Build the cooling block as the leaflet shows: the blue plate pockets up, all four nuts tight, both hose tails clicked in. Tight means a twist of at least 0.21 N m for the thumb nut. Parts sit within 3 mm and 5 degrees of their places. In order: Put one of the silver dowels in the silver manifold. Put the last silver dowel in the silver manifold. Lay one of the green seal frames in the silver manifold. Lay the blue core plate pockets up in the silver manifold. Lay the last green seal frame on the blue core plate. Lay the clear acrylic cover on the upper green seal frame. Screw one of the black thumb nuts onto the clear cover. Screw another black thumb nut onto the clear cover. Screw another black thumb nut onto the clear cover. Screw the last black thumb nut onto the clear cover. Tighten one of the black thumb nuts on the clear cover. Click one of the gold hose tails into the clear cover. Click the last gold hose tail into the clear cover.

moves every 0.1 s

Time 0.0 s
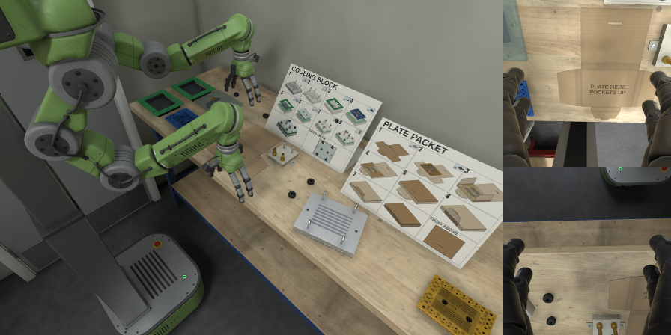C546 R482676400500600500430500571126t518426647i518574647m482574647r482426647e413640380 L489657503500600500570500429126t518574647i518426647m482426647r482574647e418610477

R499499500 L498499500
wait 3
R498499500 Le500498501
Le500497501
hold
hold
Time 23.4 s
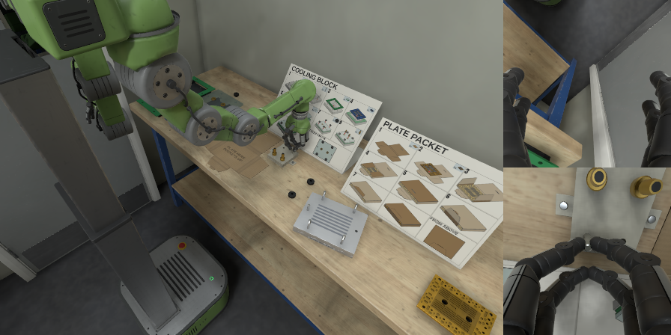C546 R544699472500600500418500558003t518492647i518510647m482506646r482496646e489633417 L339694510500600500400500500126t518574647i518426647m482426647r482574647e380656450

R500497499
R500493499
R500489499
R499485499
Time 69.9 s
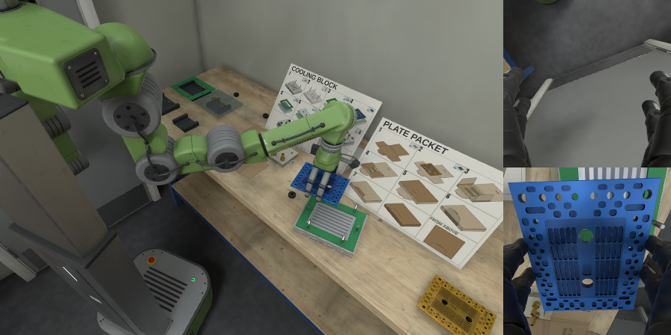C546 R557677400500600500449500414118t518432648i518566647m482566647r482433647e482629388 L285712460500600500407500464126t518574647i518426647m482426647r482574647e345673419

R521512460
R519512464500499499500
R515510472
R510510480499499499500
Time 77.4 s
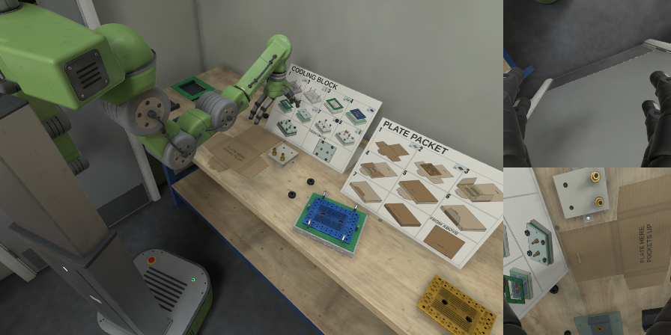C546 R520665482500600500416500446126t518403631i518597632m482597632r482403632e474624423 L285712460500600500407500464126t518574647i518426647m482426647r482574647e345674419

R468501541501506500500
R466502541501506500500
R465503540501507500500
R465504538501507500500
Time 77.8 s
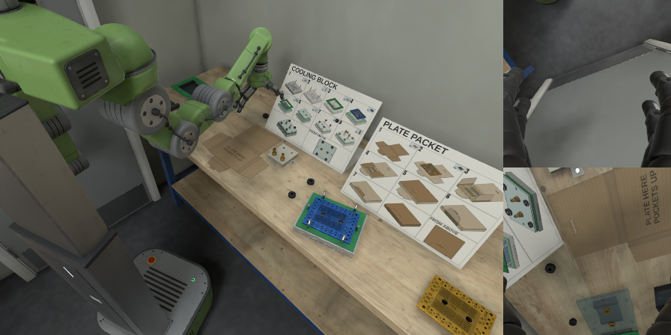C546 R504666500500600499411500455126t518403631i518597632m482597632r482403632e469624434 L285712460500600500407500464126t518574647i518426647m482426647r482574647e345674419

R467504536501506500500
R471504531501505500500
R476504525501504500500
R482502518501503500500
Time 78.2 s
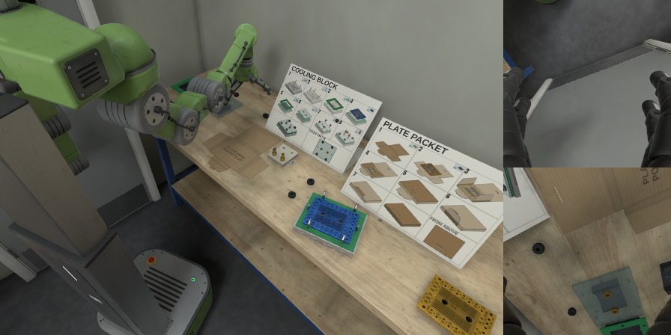C546 R492669514501600499408500461126t518403631i518597632m482597632r482403632e464623443 L285713460500600500407500464126t518574647i518426647m482426647r482574647e345674419

R488501512501502500500
R491501507501502500500
R494500505
hold
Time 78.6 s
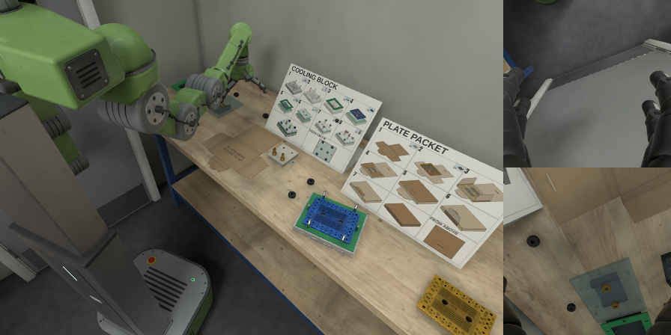C546 R488669517501600500407501464126t518403631i518597632m482597632r482403632e462622446 L285712460500600500407500464126t518574647i518426647m482426647r482574647e345674419

hold
hold
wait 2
R501500498
R502500498
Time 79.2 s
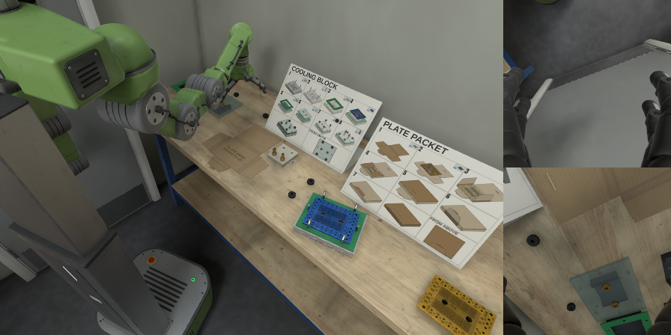C546 R489669517501600500407501464126t518403631i518597632m482597632r482403632e462622446 L285712460500600500407500464126t518574647i518426647m482426647r482574647e345674419

hold
hold
R500499498
hold
B505502506
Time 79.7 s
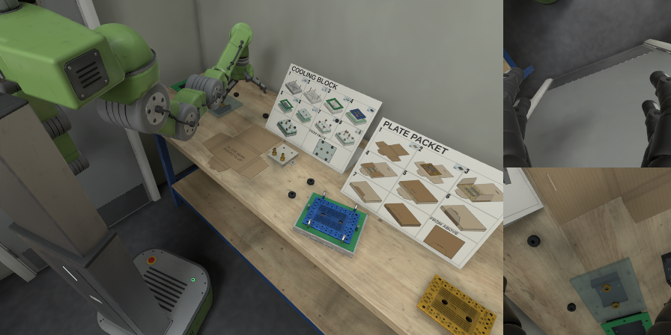C546 R489669517501600500407501463126t518403631i518597632m482597632r482403632e462622446 L284712460500600500407500464126t518574647i518426647m482426647r482574647e345674419

B515505519
B526509533
B535513544
B542516553
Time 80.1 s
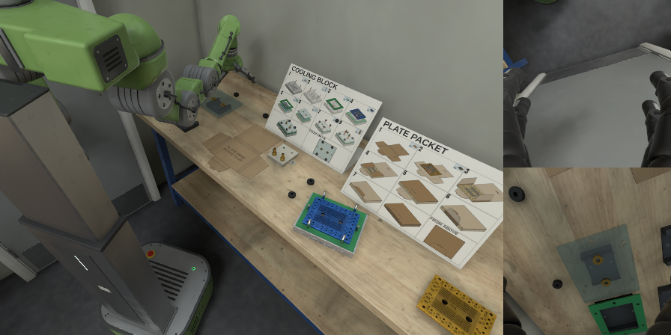C546 R474669541500600500412501453126t518403631i518597632m482597632r482403632e456622464 L277712461500600500411500454126t518574647i518426647m482426647r482574647e342674426

B546518559
R498500500500500500500 B547519561
B546519559
B542517555
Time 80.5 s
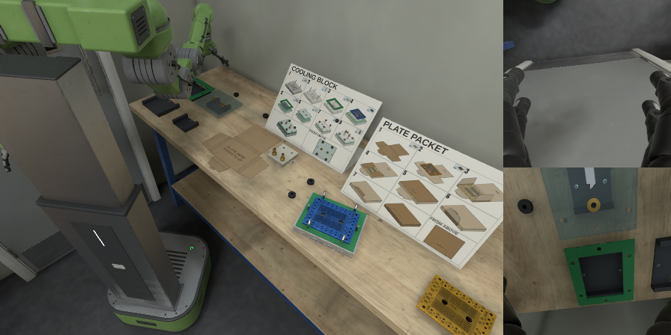C546 R443669578500600500422500438126t518403631i518597632m482597632r482403632e440622498 L264713464500600500421500438126t518574647i518426647m482426647r482574647e334674440

R500497496 B536514548
B528511537
B518507523
B507503509
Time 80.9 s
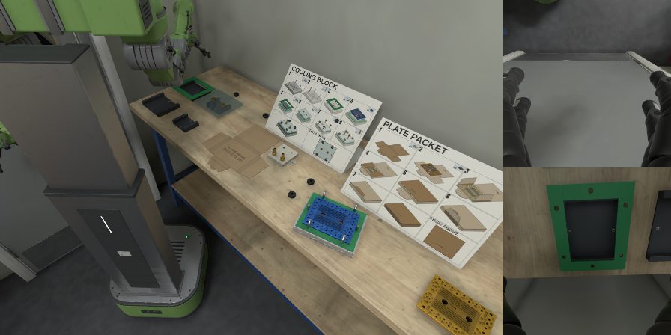C546 R423670595501600500428500431126t518403631i518597632m482597632r482403632e426622517 L256713463501600499428500431126t518574647i518426647m482426647r482574647e328674448

hold
hold
hold
hold
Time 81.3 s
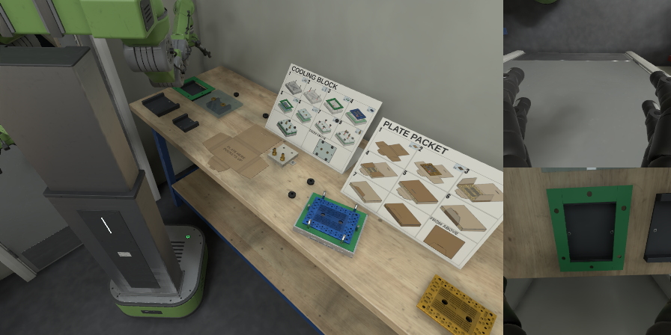C546 R424669592500600501428501431126t518403631i518597632m482597632r482403632e426622517 L257712462500600500428500431126t518574647i518426647m482426647r482574647e328674448

hold
hold
hold
hold
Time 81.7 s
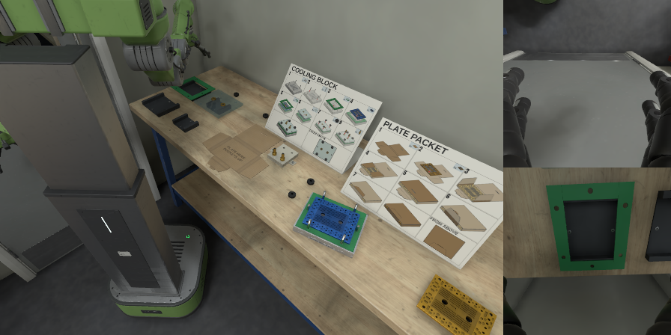C546 R423669594500600500428500431126t518403631i518597632m482597632r482403632e426622518 L256713463500600500428500431126t518574647i518426647m482426647r482574647e328674448

hold
R495508498500499500500
R490518499
R492520500500499500500
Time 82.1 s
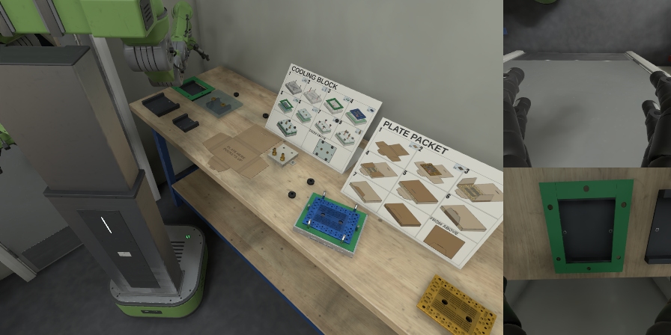C546 R421674593501600500429500430126t518403631i518597632m482597632r482403632e425624517 L257712462500600500428500431126t518574647i518426647m482426647r482574647e328674448

R497515499
R500508498
R501502498
hold
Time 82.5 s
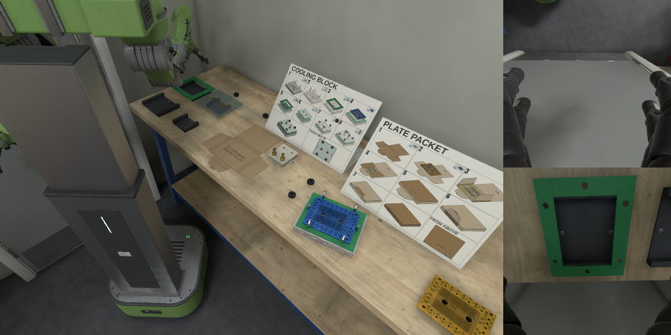C546 R420677593500600500429500430126t518403631i518597632m482597632r482403632e424626517 L257712462500600500428500431126t518574647i518426647m482426647r482574647e328674448

hold
R501515500
R500531501
R499537501500500501500
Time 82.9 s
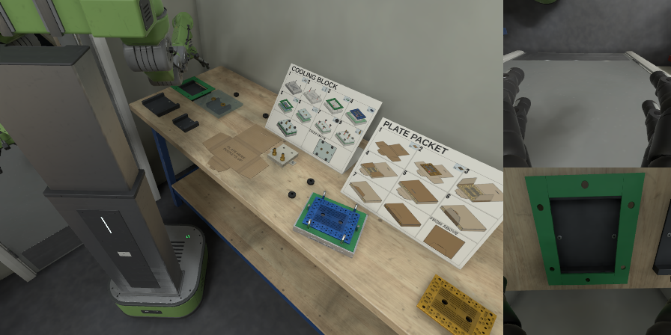C546 R420686594500600500429500430126t518403631i518597632m482597632r482403632e424629517 L257713462500600500428500431126t518574647i518426647m482426647r482574647e328674448

R499536502
R500533501
R500528501
R500523500
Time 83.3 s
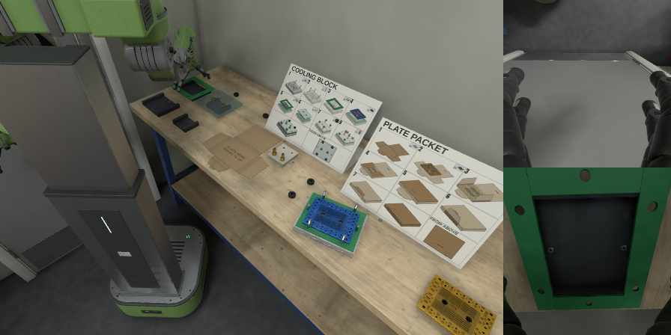C546 R420701595500600499429499430126t518403631i518597632m482597632r482403632e424631518 L257712462500600500428500431126t518574647i518426647m482426647r482574647e328674448

R500517500
R500512499
R500505499
R501502498
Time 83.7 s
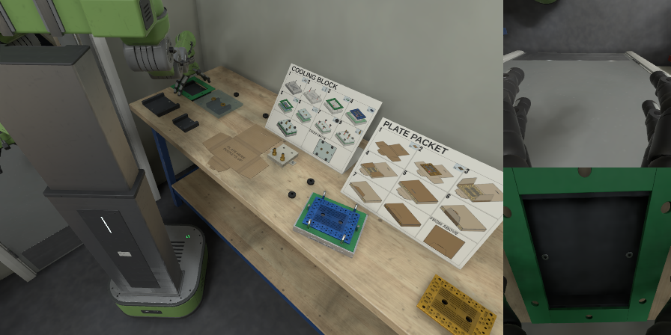C546 R419705595500600500429500430126t518403631i518597632m482597632r482403632e424631519 L257712462500600500428500431126t518574647i518426647m482426647r482574647e328674448

hold
hold
hold
Rt500507506i500494504m500494504r500506504
Rt500513510i500488508m500488508r500512508
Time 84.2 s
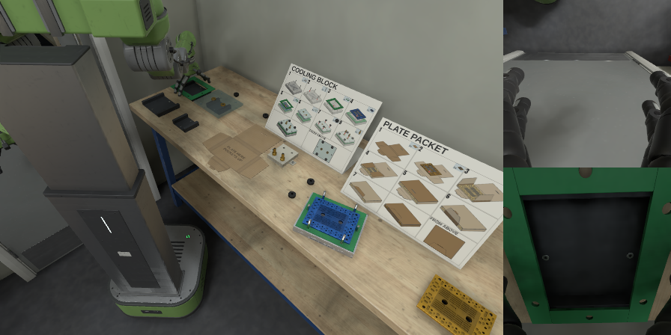C546 R420705595500600500429500430126t518406633i518595633m482595633r482405634e424631518 L257712462500600500428500431126t518574647i518426647m482426647r482574647e328674448

Rt500513510i500488508m500488508r500512508
Rt500513508i500490506m500490506r500510506
Rt500499499i500498501m500498501r500506504
R500500498t500507502i500486506m500486506r500512505
Rt500516506i500472510m500472510r500525509
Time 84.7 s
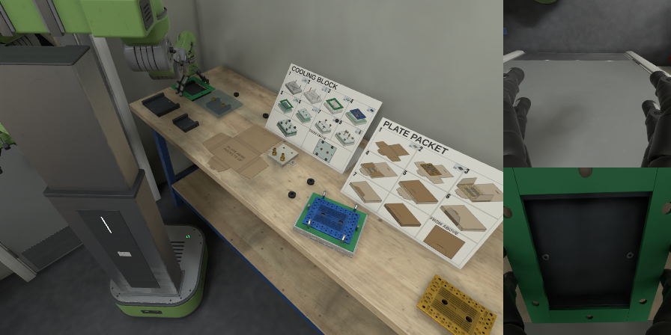C546 R420705595500600500429500430126t518414639i518587638m482587638r482414639e424631518 L257712462500600500428500431126t518574647i518426647m482426647r482574647e328674448

Rt500525509i500461512m500461512r500538511
hold
hold
R501497499
R501493499
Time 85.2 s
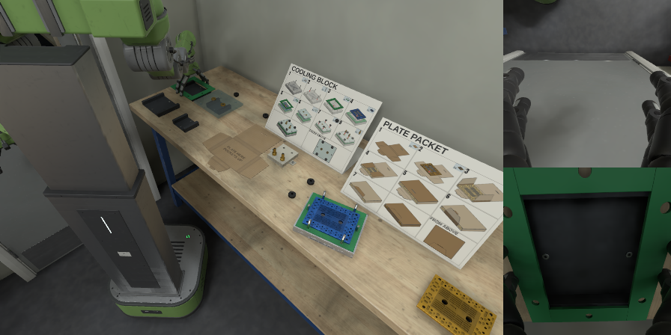C546 R420705595500600500429500430126t518415640i518586639m482586639r482415639e424631518 L257713462500600500428500431126t518574647i518426647m482426647r482574647e328674448

R501486499
R500481498
R500477498
R501477499
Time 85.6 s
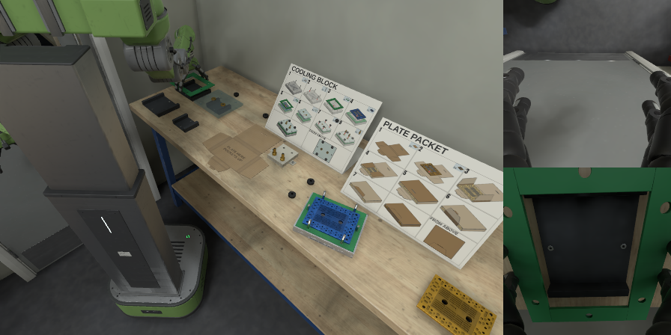C546 R420697595500600500429500430126t518415640i518586639m482586639r482415639e424631517 L257712462500600500428500431126t518574647i518426647m482426647r482574647e328674448

R501485499
hold
hold
R504496487500499500500
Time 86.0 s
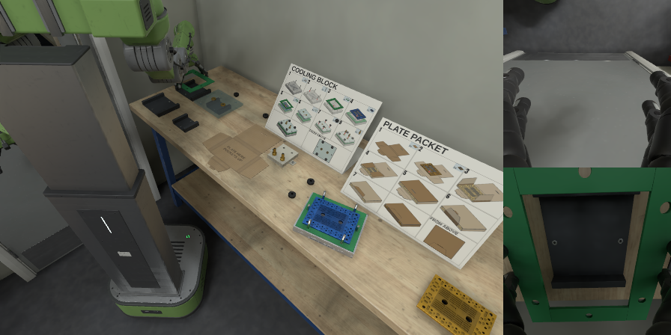C546 R420694595500600500429500430126t518415640i518586639m482586639r482415639e424630518 L257712462500600500428500431126t518574647i518426647m482426647r482574647e328674448

R507493473500498500500
R510492463500496500500
R512490458499496500500
R512489456499496500500
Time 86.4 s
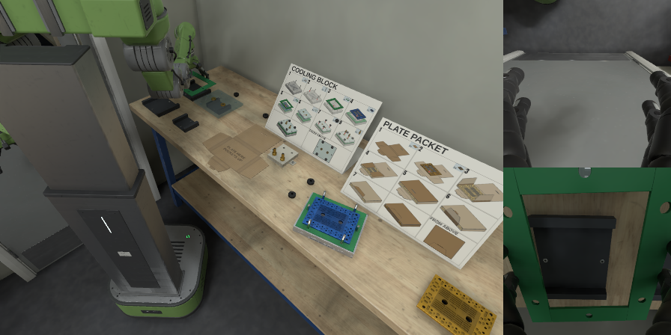C546 R424690581500600501432500426126t518415640i518586639m482586639r482415639e426642504 L257712462500600500428500431126t518574647i518426647m482426647r482574647e328674448

R512489456499495500500
R512491459498495500500t500525509i500464511m500464511
R511492463498496500500
R509493469498497500500
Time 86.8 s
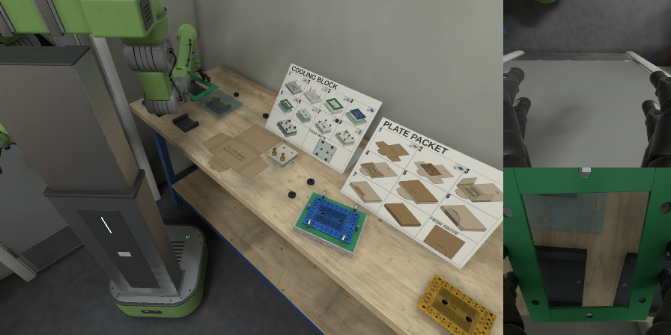C546 R428686563499600501437500422126t518415640i518586639m482586639r482415640e428647489 L257712462500600500428500431126t518574647i518426647m482426647r482574647e328674448

R507494475498498500500e502494479
R505496481499498500500e501491484 Le501498500
R504497486e501494489
Re500497495
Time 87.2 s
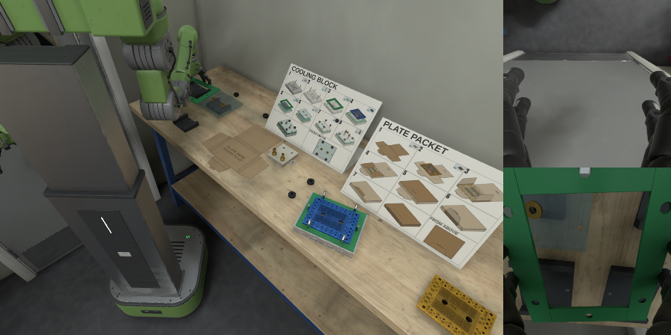C546 R431684555499600500440500420126t518415640i518586639m482586639r482415640e429645481 L257713462500600500428500431126t518574647i518426647m482426647r482574647e328673448

R501498498
hold
hold
B500499496
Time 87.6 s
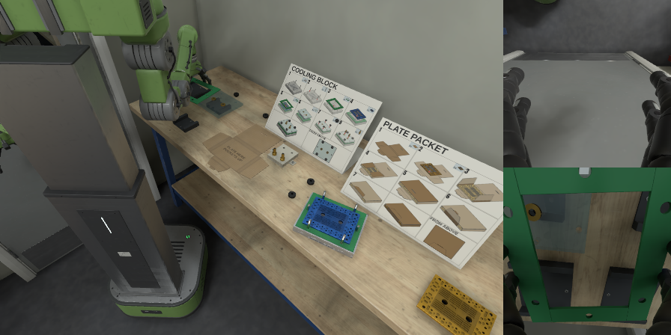C546 R431684555499600500439500420126t518415640i518586639m482586639r482415640e429644481 L257712463500600500428500431126t518574647i518426647m482426647r482574647e328673448

B498498485
B496495469
R502499498500500500500 B494493454
B492491442
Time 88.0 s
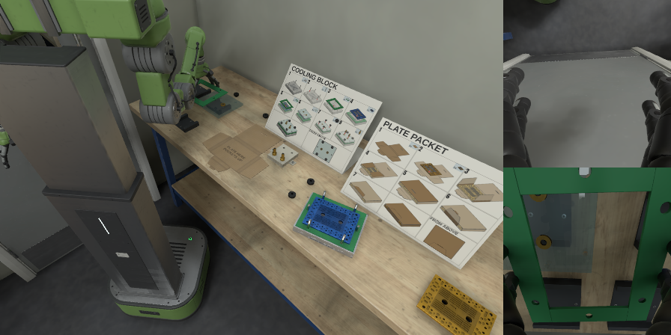C546 R443684548500600500433500426126t518415640i518586639m482586639r482415640e435644475 L262713471501600500422500438126t518574647i518426647m482426647r482574647e332673450

B491490435
B491490433
B491490436
B492491443
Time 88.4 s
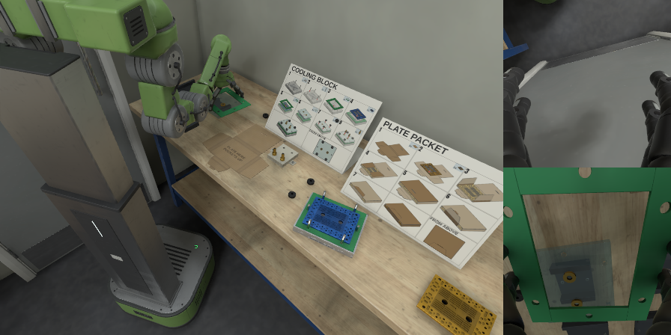C546 R471684528499600500419499441126t518415640i518586639m482586639r482415640e448644458 L278712489500600500411500455126t518574647i518426647m482426647r482574647e342673455

B494493454
B496495468
B498498484
hold
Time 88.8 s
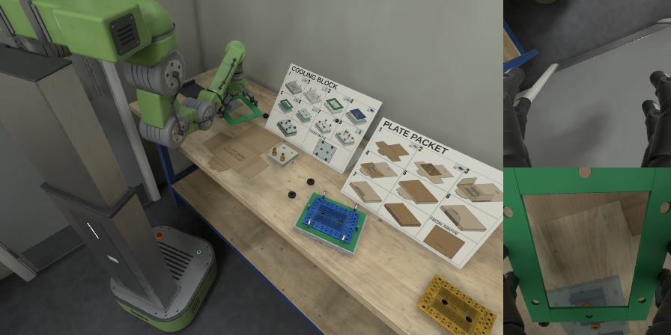C546 R483684516499600500414499450126t518415640i518586639m482586639r482415640e453644449 L287712497500600500407500464126t518574647i518426647m482426647r482574647e347673456

hold
hold
hold
hold
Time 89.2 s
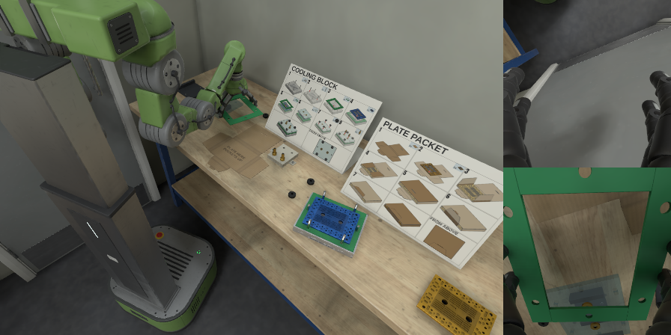C546 R482684516500600500414500449126t518415640i518586639m482586639r482415640e453644449 L286713497500600500407500464126t518574647i518426647m482426647r482574647e347673457

hold
hold
hold
R508496487500498500500t500526509i500465511m500465511
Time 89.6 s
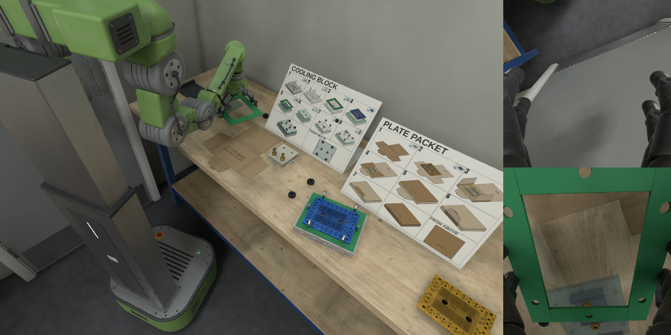C546 R483684516500600500414500449126t518415640i518586639m482586639r482415640e453644449 L287712497500600500407500464126t518574647i518426647m482426647r482574647e347673456

R518492473500497500500e501492482
R526490463500496500500e501486477 Le501498499
R529489458500495500500e501485476 Le500501500
R530489455500495500500e501491478
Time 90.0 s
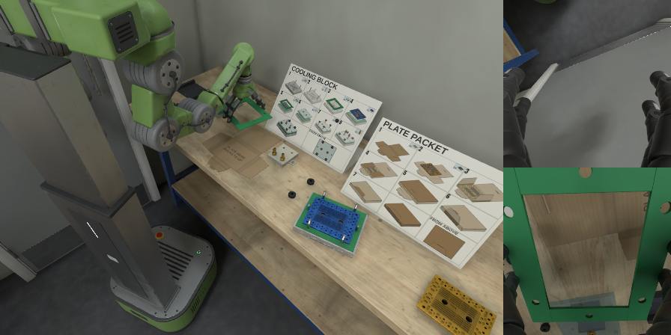C546 R493680502500600500417500444126t518416640i518586639m482586639r482415640e453640439 L286712497500600500407500464126t518574647i518426647m482426647r482574647e347673456

R531489456499495500500e502493481
R532491456499495500500e503493484 Le500499500
R532493455499495500500e503496485
R531494455499495500500e504498487
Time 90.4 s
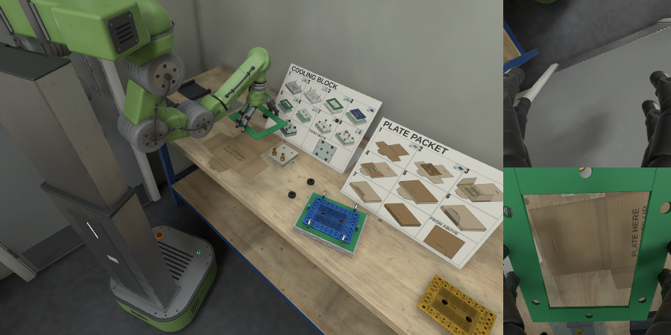C546 R507677483499600501422500438126t518416640i518586639m482586639r482415640e454638431 L287713497500600500407500464126t518574647i518426647m482426647r482574647e347673456

R531494454499495500500e506499489
R531495454499495500500
R532496454499495499500
R531498455500495499500e511500492
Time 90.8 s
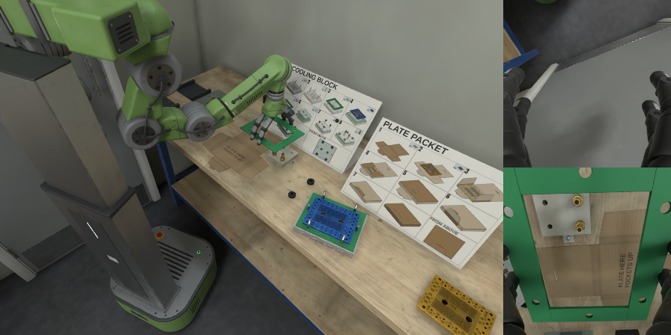C546 R521675463499600500427500432126t518416640i518586639m482586639r482415640e457636427 L287712497500600500407500464126t518574647i518426647m482426647r482574647e347673456

R531500455500495500500i500464511r500535510
R531501454499495500500
R530501454499495499500
R529503453499495499500
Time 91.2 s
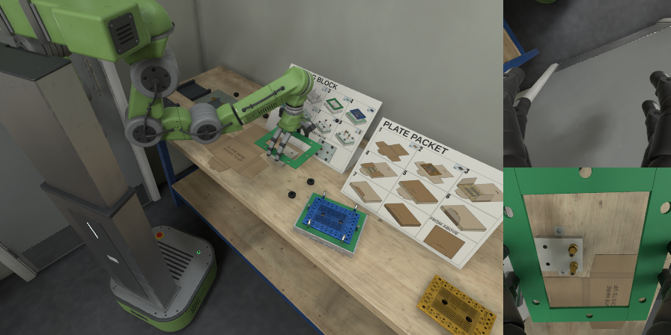C546 R534675443499600501433500426126t518416640i518586639m482586639r482415640e464635423 L287712497500600500407500464126t518574647i518426647m482426647r482574647e347673456

R529504452499495499500
R528505453500495499500
R527505452500495499500
R526506451499495499500
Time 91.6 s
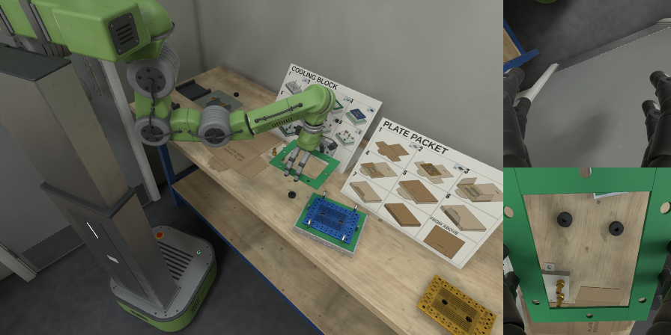C546 R547678422499600501439500421126t518416640i518586639m482586639r482415640e473634418 L287712497500600500407500464126t518574647i518426647m482426647r482574647e347673457

R525506452499494499500
R524507451500494499500
R523508451500495499500
R521508454499496499500
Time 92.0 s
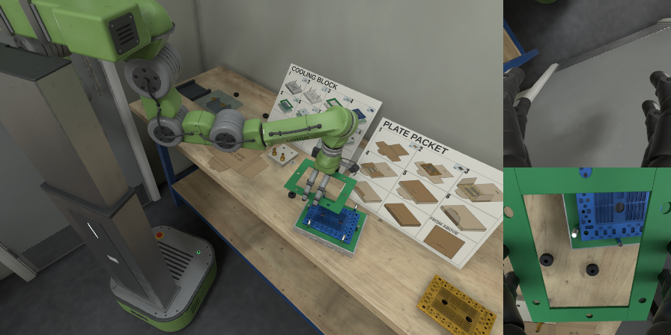C546 R558681401498600501446500416126t518416640i518586639m482586639r482415640e484632410 L287712497500600500407500464126t518574647i518426647m482426647r482574647e347673457

R518508458499496499500
R515508465499496498500
R511508474500497498500
R506509484
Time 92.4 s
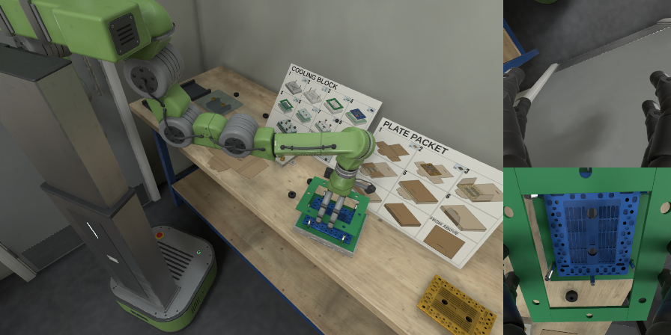C546 R565686386499600501451500413126t518416640i518586639m482586639r482415640e491631403 L287712497500600500407500464126t518574647i518426647m482426647r482574647e347673456

R503508493
R501504498499500499500
R500500500
hold
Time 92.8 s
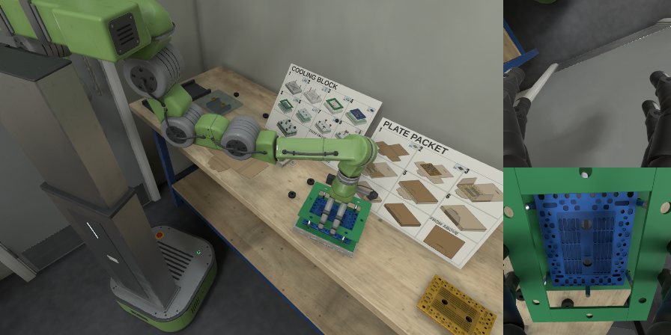C546 R566688383499600500451500413126t518416640i518586639m482586639r482415640e492631403 L287712497500600500407500464126t518574647i518426647m482426647r482574647e347673456

hold
hold
hold
R498499501
hold
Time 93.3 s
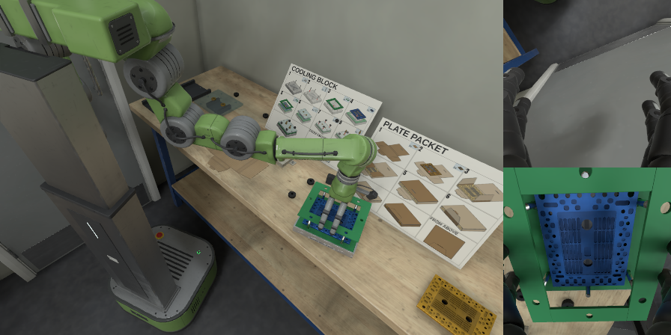C546 R566688384499600500451500413126t518416640i518586639m482586639r482415640e492632403 L287712497500600500407500464126t518574647i518426647m482426647r482574647e347673456

R498498501
hold
R498499500
Rt500526509r500534510
R499500500
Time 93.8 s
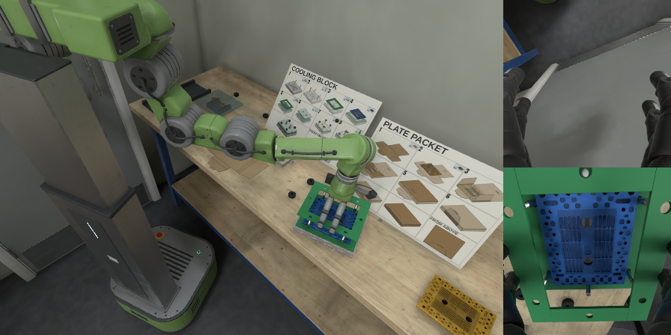C546 R566688384500600500451500413126t518416640i518586639m482586639r482415640e491632403 L287712497500600500407500464126t518574647i518426647m482426647r482574647e347673456

R499501500
R499502500
R499503499
R500504499
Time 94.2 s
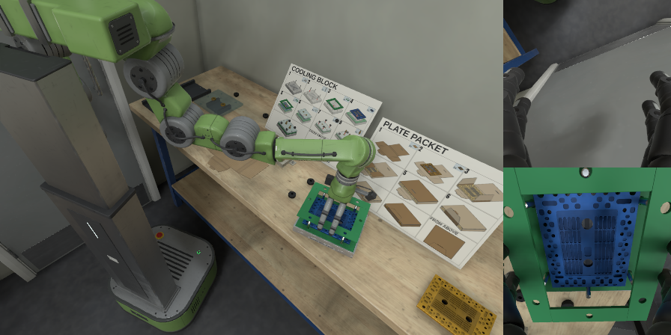C546 R566690384499600500451500413126t518416640i518586639m482586639r482415640e491632403 L287712497500600500407500464126t518574647i518426647m482426647r482574647e347673456

R500504500
R499504500
R498504500
R499503500
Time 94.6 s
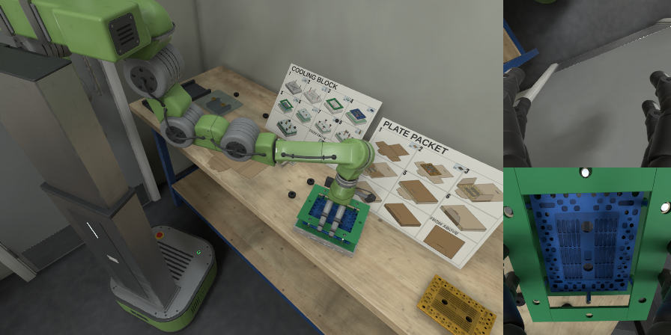C546 R566692384499600500451500413126t518416640i518586639m482586639r482415640e491633403 L287712497500600500407500464126t518574647i518426647m482426647r482574647e347673456

R499504500
R499504500
R499504500
R499503500
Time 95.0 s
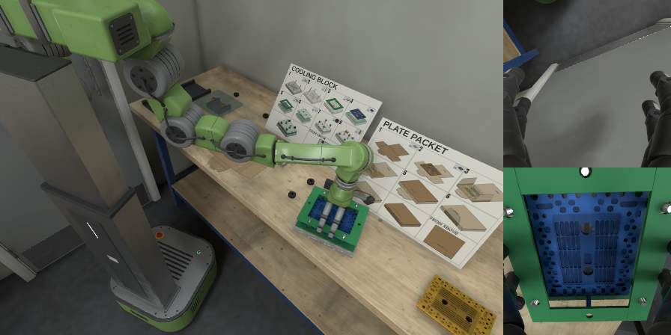C546 R566694384499600500451500413126t518416640i518586639m482586639r482415640e492634403 L287712497500600500407500464126t518574647i518426647m482426647r482574647e347673456

R499503500
R499504500
R499504500
R499504500
